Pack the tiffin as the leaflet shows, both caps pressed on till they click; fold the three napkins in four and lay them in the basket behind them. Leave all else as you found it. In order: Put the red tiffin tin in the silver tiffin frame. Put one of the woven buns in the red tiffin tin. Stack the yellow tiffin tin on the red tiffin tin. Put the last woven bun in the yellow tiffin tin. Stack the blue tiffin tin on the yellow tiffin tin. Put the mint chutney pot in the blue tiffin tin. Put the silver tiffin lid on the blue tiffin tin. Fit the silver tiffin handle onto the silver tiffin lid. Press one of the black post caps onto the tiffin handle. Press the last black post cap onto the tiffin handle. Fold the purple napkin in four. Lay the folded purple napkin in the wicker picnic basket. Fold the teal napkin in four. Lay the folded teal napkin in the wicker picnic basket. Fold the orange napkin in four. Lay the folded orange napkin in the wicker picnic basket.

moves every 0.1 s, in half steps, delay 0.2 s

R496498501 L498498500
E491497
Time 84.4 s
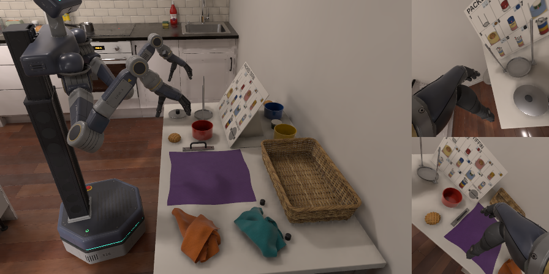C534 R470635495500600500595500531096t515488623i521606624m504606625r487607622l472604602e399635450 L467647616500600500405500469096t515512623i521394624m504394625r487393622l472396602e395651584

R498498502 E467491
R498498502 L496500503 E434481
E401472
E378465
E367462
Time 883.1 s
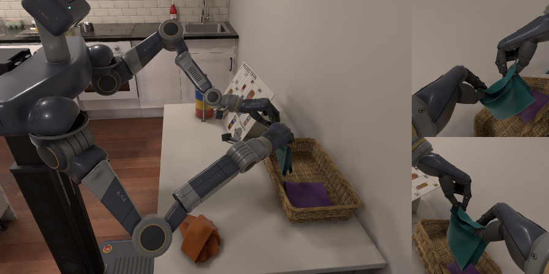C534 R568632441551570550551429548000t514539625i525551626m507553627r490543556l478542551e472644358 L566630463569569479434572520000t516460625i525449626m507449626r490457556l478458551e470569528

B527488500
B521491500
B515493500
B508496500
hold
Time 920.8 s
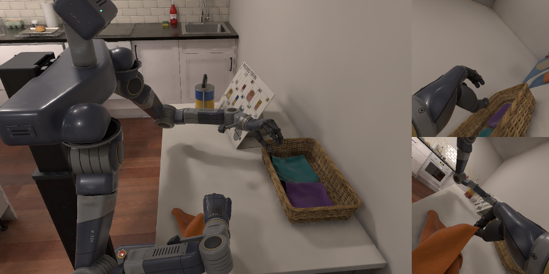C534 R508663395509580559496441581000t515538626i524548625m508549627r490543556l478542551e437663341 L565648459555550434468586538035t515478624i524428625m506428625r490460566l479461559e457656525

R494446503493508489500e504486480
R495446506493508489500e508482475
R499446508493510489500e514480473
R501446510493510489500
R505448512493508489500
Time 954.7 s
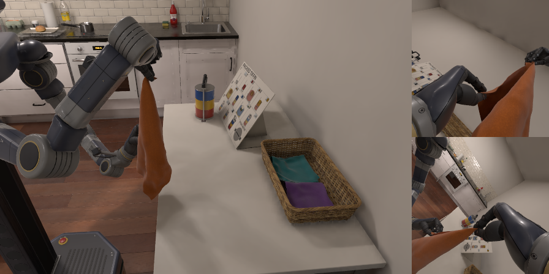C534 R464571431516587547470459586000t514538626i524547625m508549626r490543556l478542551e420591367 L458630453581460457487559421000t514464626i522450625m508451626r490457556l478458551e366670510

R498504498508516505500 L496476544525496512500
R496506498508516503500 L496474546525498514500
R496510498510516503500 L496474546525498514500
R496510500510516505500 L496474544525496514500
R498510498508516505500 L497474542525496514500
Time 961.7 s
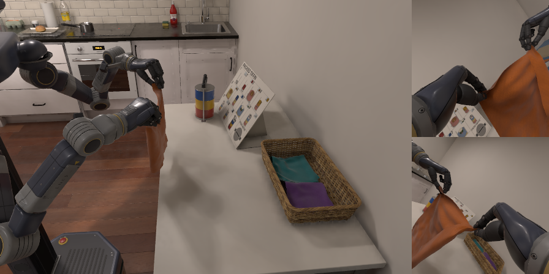C534 R465605429543571557543429556000t515538626i524547625m508548626r490543556l478542551e390641351 L460605492561571465438570535000t515464626i522451625m508452626r490457556l478458551e376648551

hold
hold
hold
hold
hold
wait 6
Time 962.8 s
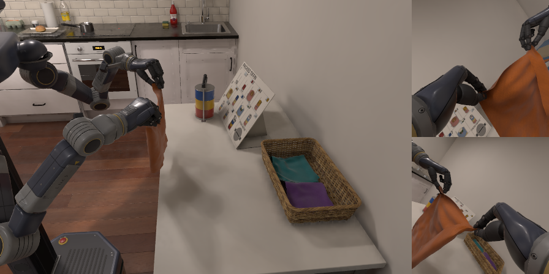C534 R465605429543571557543429556000t515538626i524547625m508548626r490543556l478542551e390641351 L460605492561571465438570535000t515464626i522451625m508452626r490457556l478458551e376648551

hold
hold
hold
hold
hold
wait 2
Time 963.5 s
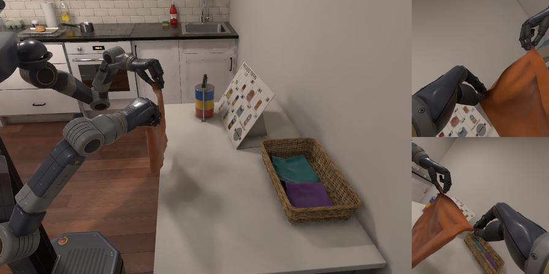C534 R465605429543571557543429556000t515538626i524547625m508548626r490543556l478542551e390641351 L460605492561571465438570535000t515464626i522451625m508452626r490457556l478458551e376648551

hold
hold
hold
hold
hold
hold
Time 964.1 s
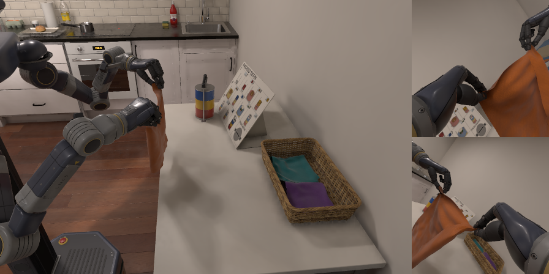C534 R465605429543571557543429556000t515538626i524547625m508548626r490543556l478542551e390641351 L460605492561571465438570535000t515464626i522451625m508452626r490457556l478458551e376648551

hold
hold
hold
hold
hold
hold
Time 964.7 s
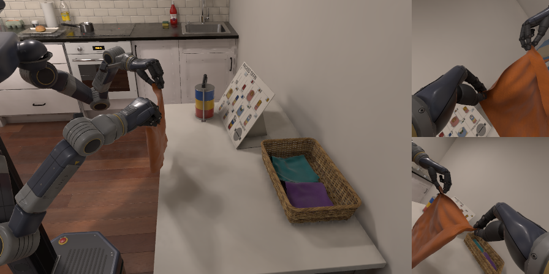C534 R465605429543571557543429556000t515538626i524547625m508548626r490543556l478542551e390641351 L460605492561571465438570535000t515464626i522451625m508452626r490457556l478458551e376648551

hold
hold
hold
hold
hold
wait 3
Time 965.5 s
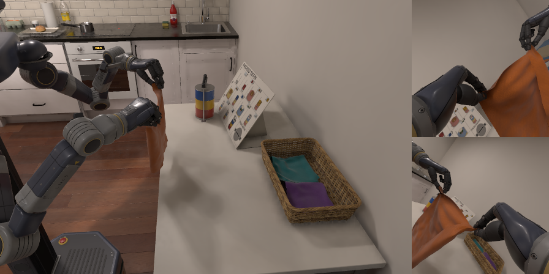C534 R465605429543571557543429556000t515538626i524547625m508548626r490543556l478542551e390641351 L460605492561571465438570535000t515464626i522451625m508452626r490457556l478458551e376648551

hold
hold
hold
hold
hold
hold
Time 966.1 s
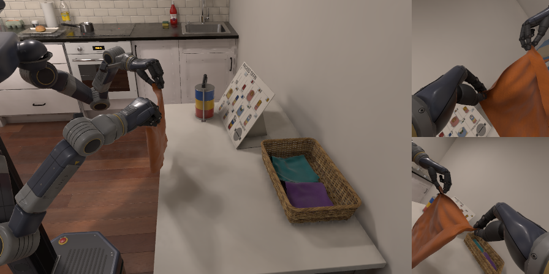C534 R465605429543571557543429556000t515538626i524547625m508548626r490543556l478542551e390641351 L460605492561571465438570535000t515464626i522451625m508452626r490457556l478458551e376648551

hold
hold
hold
hold
hold
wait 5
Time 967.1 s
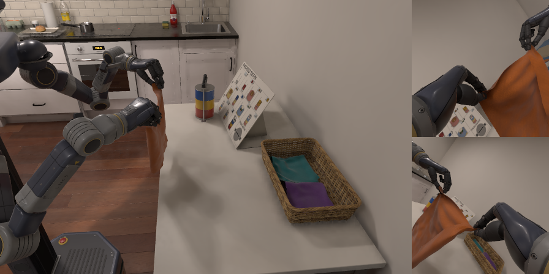C534 R465605429543571557543429556000t515538626i524547625m508548626r490543556l478542551e390641351 L460605492561571465438570535000t515464626i522451625m508452626r490457556l478458551e376648551

hold
hold
hold
hold
hold
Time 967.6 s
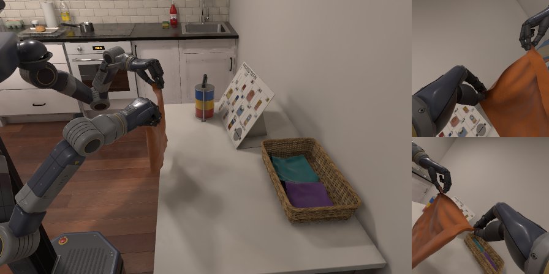C534 R465605429543571557543429556000t515538626i524547625m508548626r490543556l478542551e390641351 L460605492561571465438570535000t515464626i522451625m508452626r490457556l478458551e376648551

hold
hold
hold
hold
hold
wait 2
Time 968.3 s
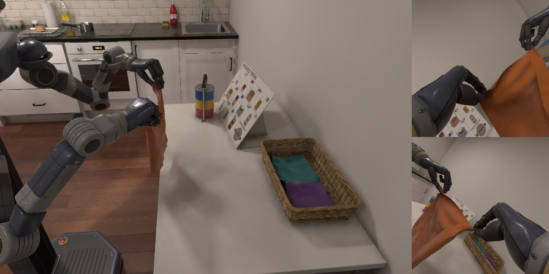C534 R465605429543571557543429556000t515538626i524547625m508548626r490543556l478542551e390641351 L460605492561571465438570535000t515464626i522451625m508452626r490457556l478458551e376648551

hold
hold
hold
hold
hold
hold
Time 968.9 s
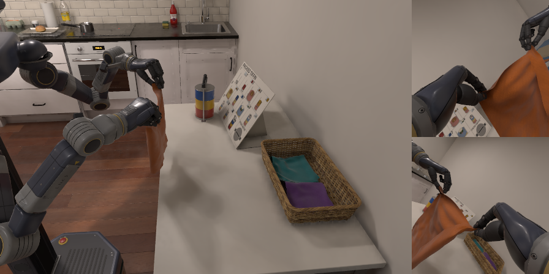C534 R465605429543571557543429556000t515538626i524547625m508548626r490543556l478542551e390641351 L460605492561571465438570535000t515464626i522451625m508452626r490457556l478458551e376648551

hold
hold
hold
hold
hold
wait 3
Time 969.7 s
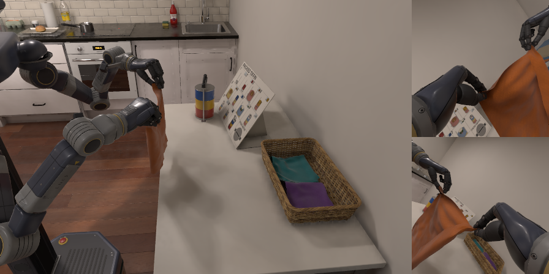C534 R465605429543571557543429556000t515538626i524547625m508548626r490543556l478542551e390641351 L460605492561571465438570535000t515464626i522451625m508452626r490457556l478458551e376648551

hold
hold
hold
hold
hold
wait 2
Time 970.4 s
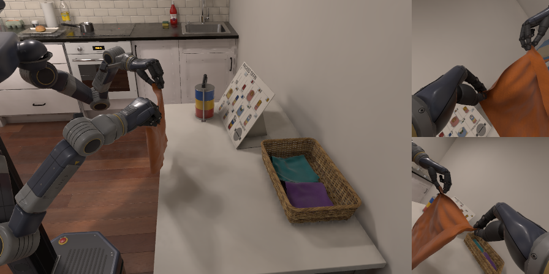C534 R465605429543571557543429556000t515538626i524547625m508548626r490543556l478542551e390641351 L460605492561571465438570535000t515464626i522451625m508452626r490457556l478458551e376648551

hold
hold
hold
hold
hold
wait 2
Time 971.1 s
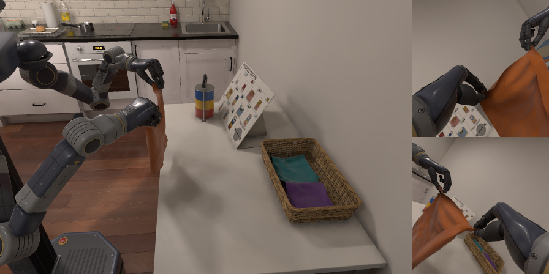C534 R465605429543571557543429556000t515538626i524547625m508548626r490543556l478542551e390641351 L460605492561571465438570535000t515464626i522451625m508452626r490457556l478458551e376648551

hold
hold
hold
hold
hold
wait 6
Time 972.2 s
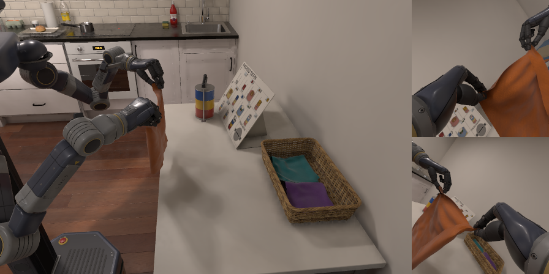C534 R465605429543571557543429556000t515538626i524547625m508548626r490543556l478542551e390641351 L460605492561571465438570535000t515464626i522451625m508452626r490457556l478458551e376648551

hold
hold
hold
hold
hold
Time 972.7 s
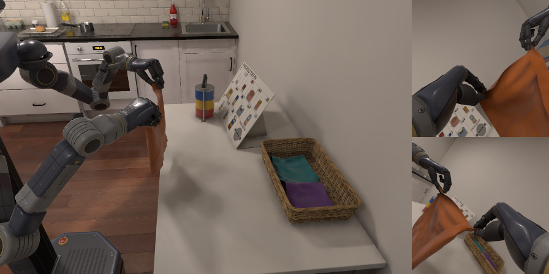C534 R465605429543571557543429556000t515538626i524547625m508548626r490543556l478542551e390641351 L460605492561571465438570535000t515464626i522451625m508452626r490457556l478458551e376648551

hold
hold
hold
hold
hold
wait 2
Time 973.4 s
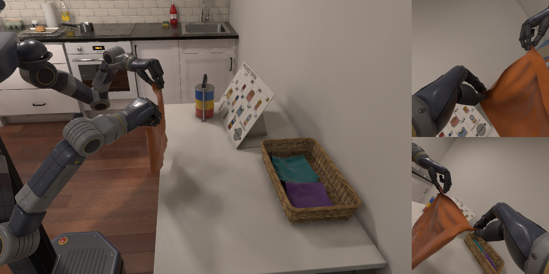C534 R465605429543571557543429556000t515538626i524547625m508548626r490543556l478542551e390641351 L460605492561571465438570535000t515464626i522451625m508452626r490457556l478458551e376648551

hold
hold
hold
hold
hold
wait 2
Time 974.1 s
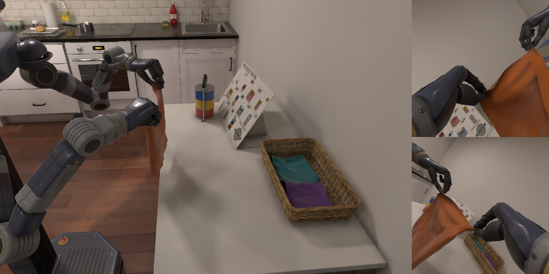C534 R465605429543571557543429556000t515538626i524547625m508548626r490543556l478542551e390641351 L460605492561571465438570535000t515464626i522451625m508452626r490457556l478458551e376648551

hold
hold
hold
hold
hold
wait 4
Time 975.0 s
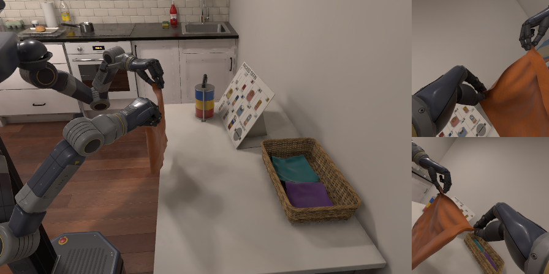C534 R465605429543571557543429556000t515538626i524547625m508548626r490543556l478542551e390641351 L460605492561571465438570535000t515464626i522451625m508452626r490457556l478458551e376648551

hold
hold
hold
hold
hold
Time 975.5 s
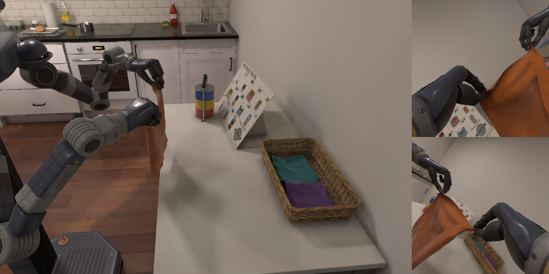C534 R465605429543571557543429556000t515538626i524547625m508548626r490543556l478542551e390641351 L460605492561571465438570535000t515464626i522451625m508452626r490457556l478458551e376648551

hold
hold
hold
hold
hold
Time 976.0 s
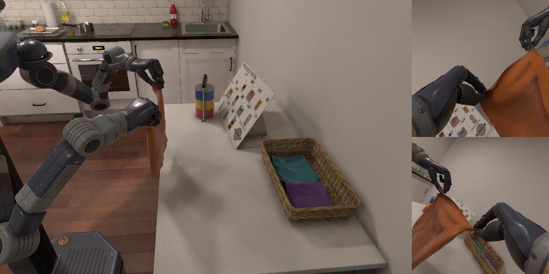C534 R465605429543571557543429556000t515538626i524547625m508548626r490543556l478542551e390641351 L460605492561571465438570535000t515464626i522451625m508452626r490457556l478458551e376648551

hold
hold
hold
hold
hold
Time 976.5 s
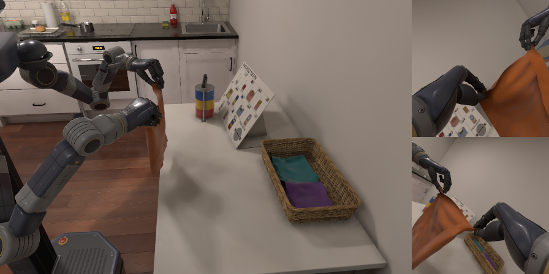C534 R465605429543571557543429556000t515538626i524547625m508548626r490543556l478542551e390641351 L460605492561571465438570535000t515464626i522451625m508452626r490457556l478458551e376648551

hold
hold
hold
hold
hold
hold
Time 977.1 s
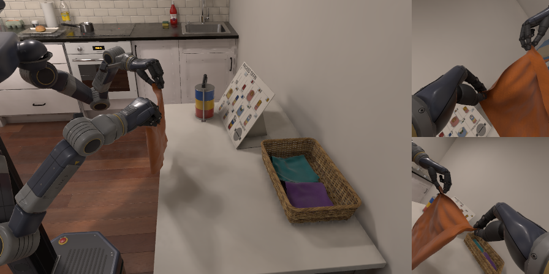C534 R465605429543571557543429556000t515538626i524547625m508548626r490543556l478542551e390641351 L460605492561571465438570535000t515464626i522451625m508452626r490457556l478458551e376648551

hold
hold
hold
hold
hold
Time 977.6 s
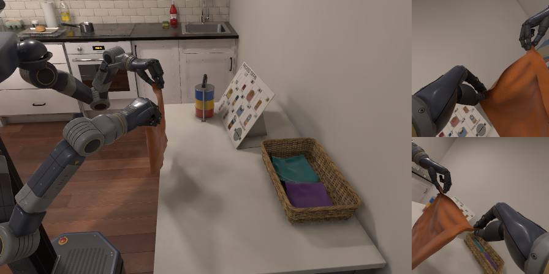C534 R465605429543571557543429556000t515538626i524547625m508548626r490543556l478542551e390641351 L460605492561571465438570535000t515464626i522451625m508452626r490457556l478458551e376648551

hold
hold
hold
hold
hold
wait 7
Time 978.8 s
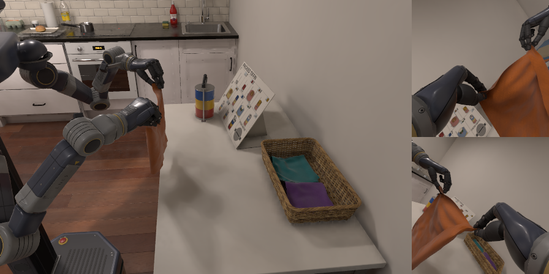C534 R465605429543571557543429556000t515538626i524547625m508548626r490543556l478542551e390641351 L460605492561571465438570535000t515464626i522451625m508452626r490457556l478458551e376648551

hold
hold
hold
hold
hold
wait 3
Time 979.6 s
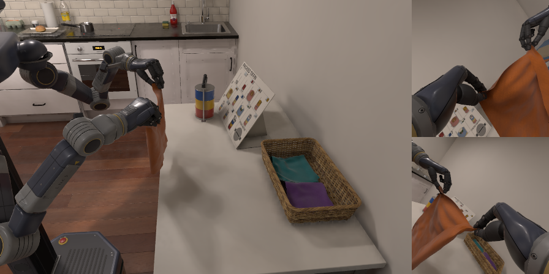C534 R465605429543571557543429556000t515538626i524547625m508548626r490543556l478542551e390641351 L460605492561571465438570535000t515464626i522451625m508452626r490457556l478458551e376648551

hold
hold
hold
hold
hold
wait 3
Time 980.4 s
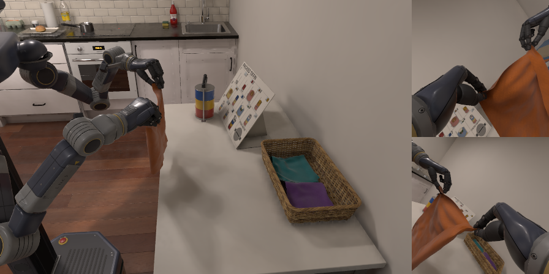C534 R465605429543571557543429556000t515538626i524547625m508548626r490543556l478542551e390641351 L460605492561571465438570535000t515464626i522451625m508452626r490457556l478458551e376648551

hold
hold
hold
hold
hold
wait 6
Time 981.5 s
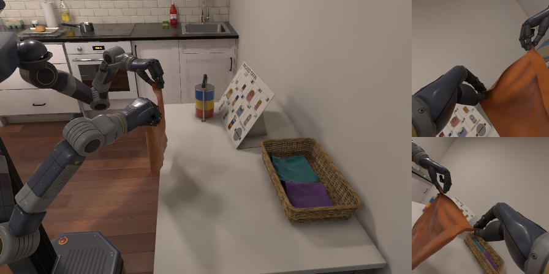C534 R465605429543571557543429556000t515538626i524547625m508548626r490543556l478542551e390641351 L460605492561571465438570535000t515464626i522451625m508452626r490457556l478458551e376648551

hold
hold
hold
hold
hold
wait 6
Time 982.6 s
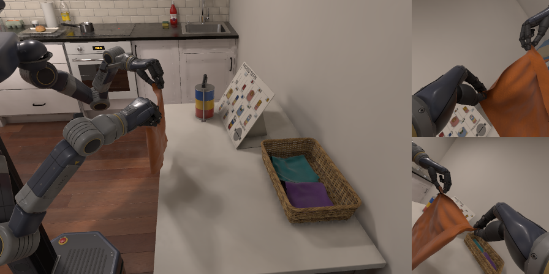C534 R465605429543571557543429556000t515538626i524547625m508548626r490543556l478542551e390641351 L460605492561571465438570535000t515464626i522451625m508452626r490457556l478458551e376648551

hold
hold
hold
hold
hold
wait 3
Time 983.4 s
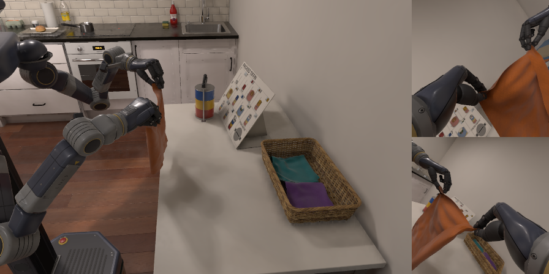C534 R465605429543571557543429556000t515538626i524547625m508548626r490543556l478542551e390641351 L460605492561571465438570535000t515464626i522451625m508452626r490457556l478458551e376648551

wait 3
R494498500502500498500 L494500500
R492500497504500496500 L492500499
R488502495511498493500 L488500501
R484502495515496491500 L484502501500498498500
R478506494519494488500 L480502500
R474508494523494484500 L478502500500498500500
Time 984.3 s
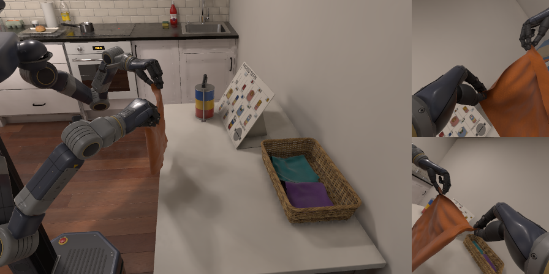C534 R464605429544567560540426553000t515538626i524547625m508548626r490543556l478542551e387645352 L458605492561571465438570536000t515464626i522451625m508452626r490457556l478458551e375648551

R474508494525494484500 L476504500500498500500
R476508494527494484500 L476506498
R476508494528494482500 L476506498500498500500
R478510494526494482500 L476504498500496500500
R478510496525494484500 L478504498500496500500
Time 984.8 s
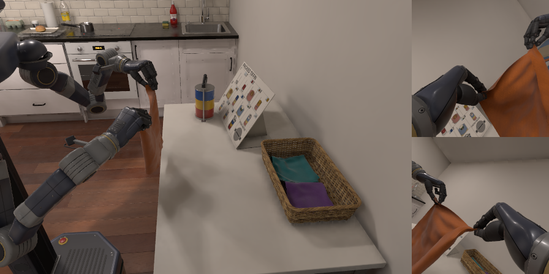C534 R458607428549546575527411537000t515538626i523547625m508548625r490543556l478542551e375660364 L453606492562571466438571534000t515464626i522451625m508452626r490457556l478458551e371651549

R478510496525494484500 L478506498500496500500
R478510494526494482500 L478506498500496500500
R480512494525494484500 L480504498500496500500
R484510497523494486500 L482504499500496500500
R486508497517496489500 L486504497
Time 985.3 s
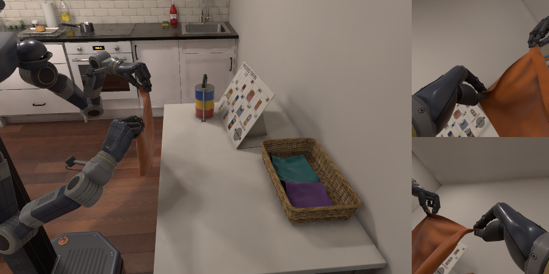C534 R453608427550518585510402515000t514537626i523547625m508547625r490543556l478542551e365669380 L447608491563570468437571532000t515464626i522451625m508452626r490457556l478458551e368655547

R490504499511496493500 L490502497
R494502500506498495500 L492502499500498500500
hold
hold
hold
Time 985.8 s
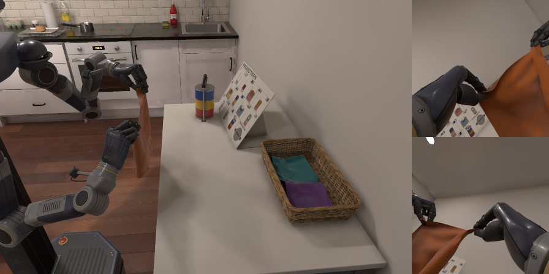C534 R450610426548500588500400500000t514537626i523547624m508547625r490543556l478542551e361671386 L445609491564570470436571530000t515464626i522451625m508452626r490457556l478458551e366657546

hold
hold
hold
hold
hold
